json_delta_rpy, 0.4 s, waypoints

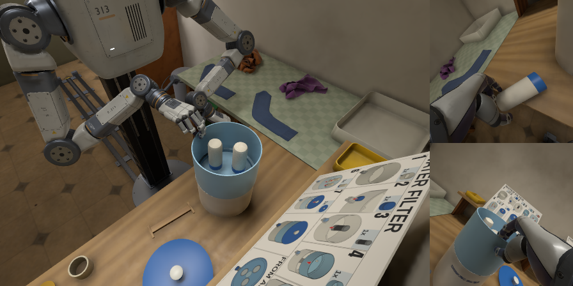R 407 20 269, 57 10 -82, 81 15 57, 11, tips 15 32 124, 24 56 126, 6 59 125, -10 40 66, -21 40 59. L 314 215 30, 7 -6 -100, -64 -77 0, 37, tips 15 -11 125, 15 -82 125, 6 -43 74, -10 -40 66, -21 -39 60. Base. Camera 803 -268 781, -49 44 -75, 68 73 -2

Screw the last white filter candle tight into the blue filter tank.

{"right": {"position": {"x": 0.2, "y": -0.1, "z": -1.8}, "rotation": {"roll": 0.0, "pitch": -0.2, "yaw": 0.6}, "grip": 0.00, "thumb": {"thumb_x": 0.1, "thumb_y": 7.5, "thumb_z": 0.0}, "index": {"index_x": -0.2, "index_y": -1.4, "index_z": 0.1}, "middle": {"middle_x": 0.0, "middle_y": -6.6, "middle_z": 0.0}, "ring": {"ring_x": 0.0, "ring_y": -0.1, "ring_z": -0.2}, "little": {"little_x": -0.5, "little_y": 0.1, "little_z": -1.1}}, "left": {"position": {"x": -0.1, "y": 0.6, "z": -1.7}, "rotation": {"roll": 0.2, "pitch": 0.1, "yaw": -0.4}, "thumb": {"thumb_x": 0.0, "thumb_y": 0.3, "thumb_z": 0.0}, "index": {"index_x": 0.0, "index_y": -0.2, "index_z": 0.0}, "middle": {"middle_x": 0.3, "middle_y": 0.0, "middle_z": -0.8}, "ring": {"ring_x": -0.2, "ring_y": 0.1, "ring_z": -0.7}, "little": {"little_x": 0.1, "little_y": 0.0, "little_z": 0.2}}, "base": {"forward": -0.8, "left": 0.0, "turn_left": 0.0}}
